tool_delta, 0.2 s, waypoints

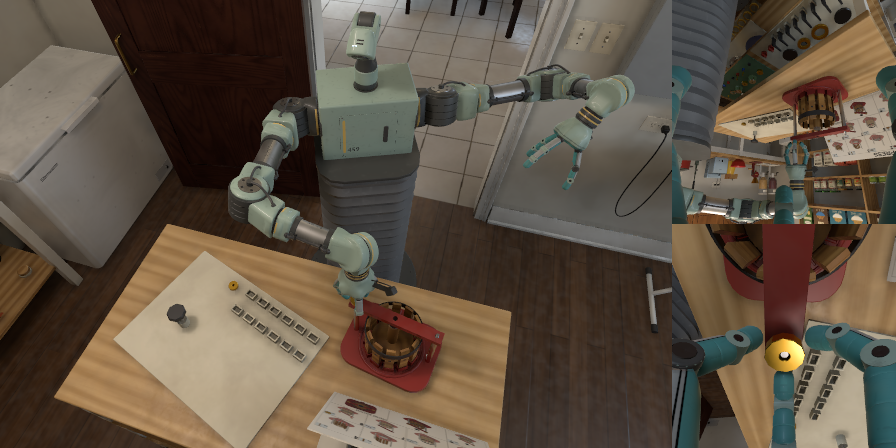R 12 1058 512, 0 100 0, -81 0 -59, 38, tips 0 -27 147, 24 14 146, -23 13 146. L 534 917 834, -52 82 -26, 76 29 -59, 142, tips 0 82 147, 71 -41 147, -71 -41 147. Base. Camera 1279, -3 81 58, 100 4 0

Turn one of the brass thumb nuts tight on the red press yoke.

R501499499500501418498t500502500i498499500m502499500 L500500500 B500500500
